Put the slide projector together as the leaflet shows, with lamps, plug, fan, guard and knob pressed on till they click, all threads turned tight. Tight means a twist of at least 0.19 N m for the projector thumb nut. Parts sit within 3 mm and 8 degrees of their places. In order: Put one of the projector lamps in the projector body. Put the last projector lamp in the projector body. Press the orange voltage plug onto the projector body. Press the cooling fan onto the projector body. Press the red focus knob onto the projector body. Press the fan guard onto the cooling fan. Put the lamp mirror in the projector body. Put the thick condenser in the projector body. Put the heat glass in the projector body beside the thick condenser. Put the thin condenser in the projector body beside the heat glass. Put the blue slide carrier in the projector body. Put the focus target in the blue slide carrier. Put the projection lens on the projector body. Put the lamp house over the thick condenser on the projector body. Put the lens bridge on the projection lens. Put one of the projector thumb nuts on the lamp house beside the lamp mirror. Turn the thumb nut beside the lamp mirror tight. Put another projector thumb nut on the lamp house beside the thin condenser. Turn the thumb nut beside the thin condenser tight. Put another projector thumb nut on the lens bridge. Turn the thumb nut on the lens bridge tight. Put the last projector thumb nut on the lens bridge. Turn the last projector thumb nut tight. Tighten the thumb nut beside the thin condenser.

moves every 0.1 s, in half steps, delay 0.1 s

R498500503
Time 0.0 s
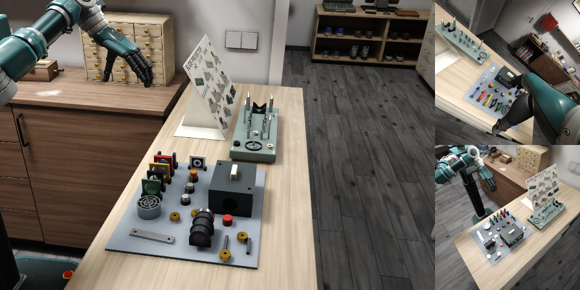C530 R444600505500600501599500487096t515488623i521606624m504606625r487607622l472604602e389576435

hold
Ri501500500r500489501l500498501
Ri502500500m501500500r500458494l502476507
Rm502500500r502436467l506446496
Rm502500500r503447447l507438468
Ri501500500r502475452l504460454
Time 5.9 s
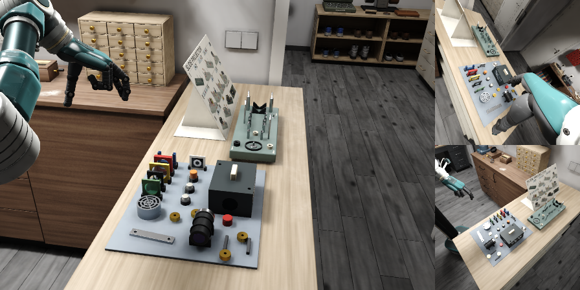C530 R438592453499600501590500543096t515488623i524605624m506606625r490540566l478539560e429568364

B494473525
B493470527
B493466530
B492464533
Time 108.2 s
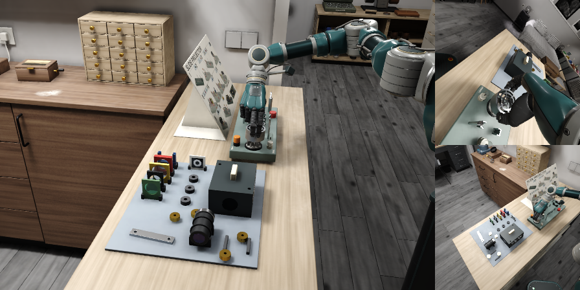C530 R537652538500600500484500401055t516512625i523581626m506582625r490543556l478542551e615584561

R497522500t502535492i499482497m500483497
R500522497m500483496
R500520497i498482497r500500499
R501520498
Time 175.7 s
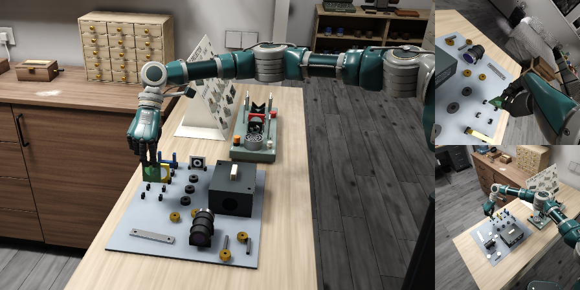C530 R465642484500600500485500401000t514539624i524553625m505554625r490542557l478541552e545589524

R552470593
R556482598
R557484597
R558484595
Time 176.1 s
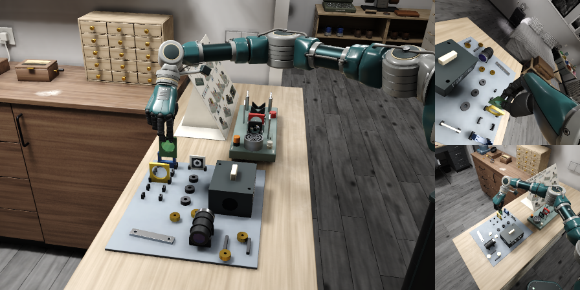C530 R476637505499600500485500401000t514539624i524553625m505554625r490542556l478542551e557584539

R561484595
R564484594500500497500
R565484593498500496500
R568486589498500496500e547486531
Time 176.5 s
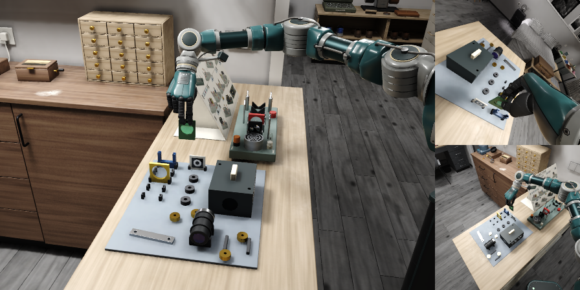C530 R487634523500600500485500401000t514539624i524553625m505554625r490542556l478542551e569577548

R572488587499500494500
R577488584i496488495r500501500
R580488584501498496500
R580488579501498496500
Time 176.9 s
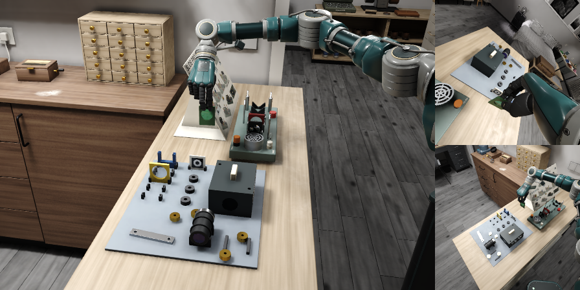C530 R502632542503600499485499401000t514539624i523553626m505554625r490543556l478542551e582574554

R583490576499500494500
R585492573
R588492572499500494500
R588492570
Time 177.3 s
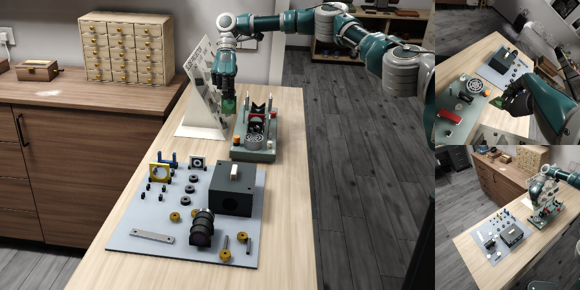C530 R522629560506600498486499401000t514539624i522553626m505554625r490543556l478542551e594570558

R585496567501500496500
R577512561501500496500
R564532549499500494500
R537548528499500494500
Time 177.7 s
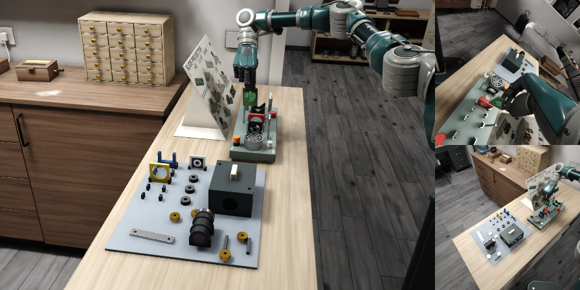C530 R539632574509600498486499401000t514539624i522553626m505554625r490543556l478542551e603571560

R512552507
R498542496
R499526494501500498500
R501510496
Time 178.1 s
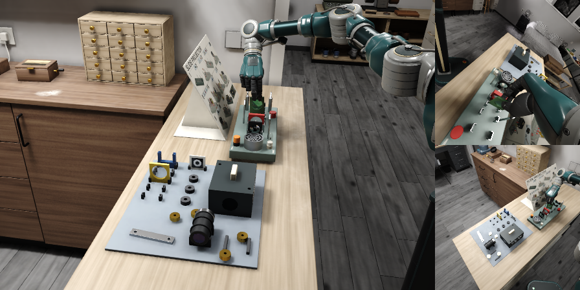C530 R540641575511599497486499401000t514539624i522553626m505554625r490543556l478542551e602574560

R502502497
hold
R500500497
hold
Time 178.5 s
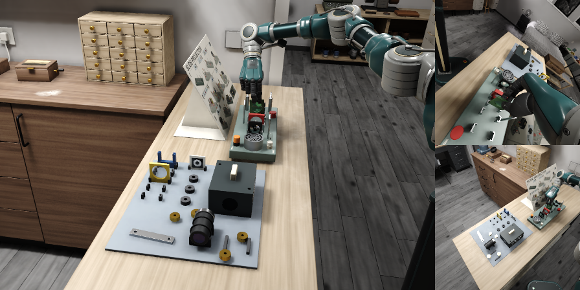C530 R541641575511599497486499401000t514539624i522553626m505554625r490543556l478542551e601574560

hold
Rm501491496
hold
R499498494
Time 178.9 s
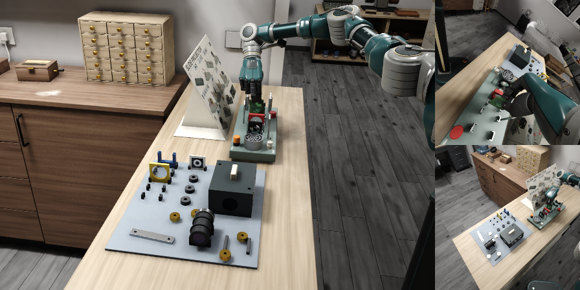C530 R540642575511599497486499401000t514539624i522553626m507554626r490543556l478542551e601574560

R498500493e484498498
hold
hold
hold
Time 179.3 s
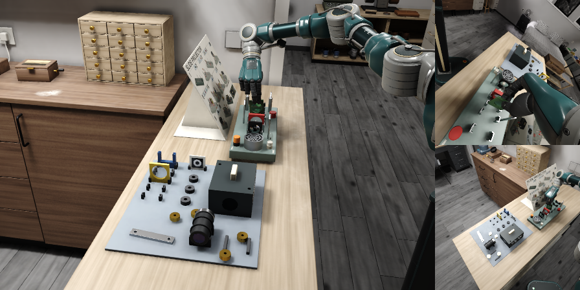C530 R540642575511599497486499401000t514539624i522553626m508554626r490543556l478542551e601573560

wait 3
R501498496498502499500
R498498496498506496500
R496500495496508495500
R496502495496508495500
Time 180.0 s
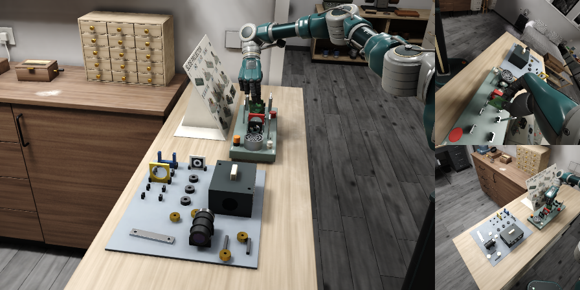C530 R539642575514599495481497402000t514539624i522553626m508554626r490543556l478542551e600574560

R498502496
R501502496
R501504496
R502504497
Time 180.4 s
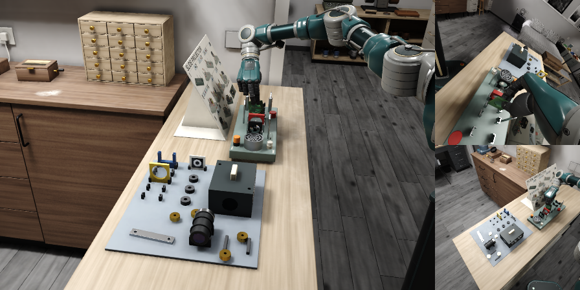C530 R539643574514599494480497402000t514539624i522553626m508554626r490543556l478542551e599575560

R500506497
R501506496
R501504496
R500502497
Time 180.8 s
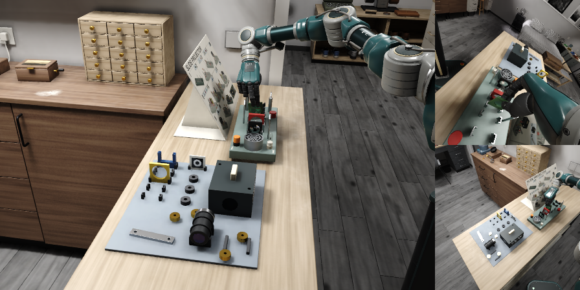C530 R539644574514599494480497402000t514539624i522553626m508554626r490543556l478542551e599575560

Rm498490495
R498500496
R501500496502500504500
R505500494503500510500
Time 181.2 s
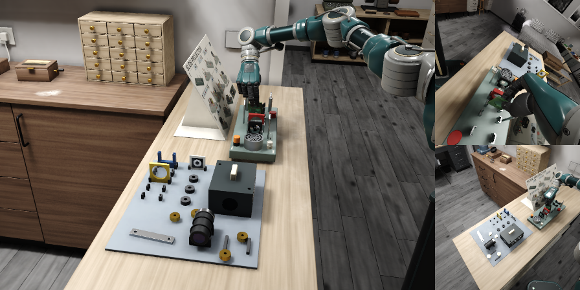C530 R539645574512599495480498402000t514539624i522553626m507554626r490543556l478542551e599575560

R509500494501500511500
R510500497500500513500
R508500496500500513500
R508502496501502511500
